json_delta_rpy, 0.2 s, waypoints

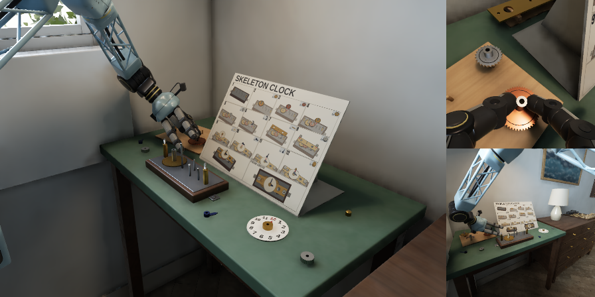R 879 100 53, 37 -62 -70, -83 -55 5, 10, tips 0 -17 176, 30 124 158, 0 16 178, -30 124 158. Base. Camera 19 -659 494, 74 54 -40, 59 -80 0

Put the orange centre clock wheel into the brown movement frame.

{"arm": {"position": {"x": 0.0, "y": 0.0, "z": 0.3}, "grip": 0.00, "thumb": {"thumb_x": 0.0, "thumb_y": 10.7, "thumb_z": -4.7}, "index": {"index_x": 0.0, "index_y": -7.8, "index_z": 6.2}, "middle": {"middle_x": 0.0, "middle_y": -16.5, "middle_z": -6.7}, "ring": {"ring_x": 0.0, "ring_y": -7.7, "ring_z": 6.2}}, "base": {"forward": -0.1, "left": 0.0, "turn_left": 0.0}}
